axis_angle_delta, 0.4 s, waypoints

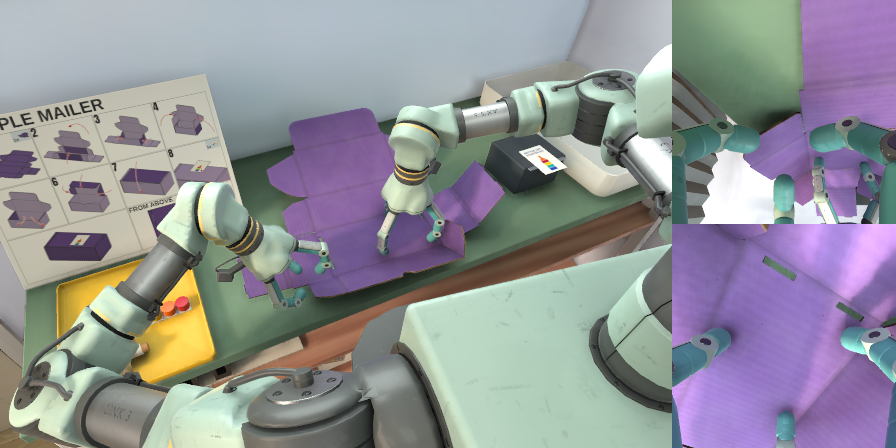R 486 -51 16, 0 0 -100, -100 -8 0, 100, tips 0 -57 146, 51 30 145, -49 31 145. L 400 158 41, -5 -57 -82, 90 34 -29, 43, tips 0 31 133, 25 -15 132, -25 -14 132. Base. Camera -54 230 665, 67 -18 -73, -26 -97 0

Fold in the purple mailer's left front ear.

right position: -0.1 -0.1 -1.5; rotation: 0.05 -0.62 0.78 0.2; gripper: 8.5; thumb: 0.0 0.1 0.0; index: -0.4 -0.3 0.2; middle: 0.3 -0.3 0.1
left position: 0.1 -0.9 -2.8; rotation: -0.48 0.45 0.76 0.2; gripper: 4.4; thumb: 0.0 0.0 0.0; index: 0.1 0.0 0.0; middle: -0.1 0.0 0.0
base: 0.0 0.0 0.0
